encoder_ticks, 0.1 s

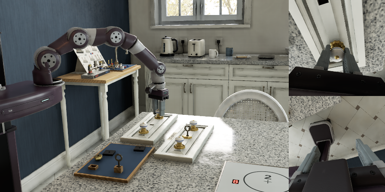R joints 30 -4 11 126 0 46 -30, 288 -317 286, 0 0 -100, 0 -100 0, 94. L joints 52 59 19 56 0 46 23, 378 597 50, 0 0 -100, -97 26 0, 33. Torso joints 786. Base. Camera 1188 -900 551, -50 84 -24, 86 50 -3
2387,1999,2178,3487,2048,2576,1709,94,2641,2720,2267,2685,2046,2568,2308,33,786,0,0,2048

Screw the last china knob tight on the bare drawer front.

2387,1999,2178,3487,2048,2576,1709,94,2638,2723,2264,2683,2038,2574,1976,27,786,0,0,2048
